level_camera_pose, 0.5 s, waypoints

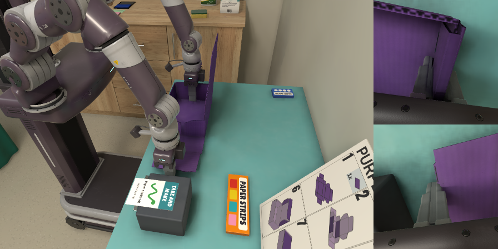R -73 582 458, -1 100 0, 19 0 98, 0. L 1 584 833, 0 100 -5, 18 5 98, 13. Base. Camera 599, -3 66 75, 100 4 0
R482646364499600500519500598000 L500646458500600495518505598013 B500500500

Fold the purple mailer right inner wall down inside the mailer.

R483636368502599516519483597000 L500648458499600498518502598009 B500500501
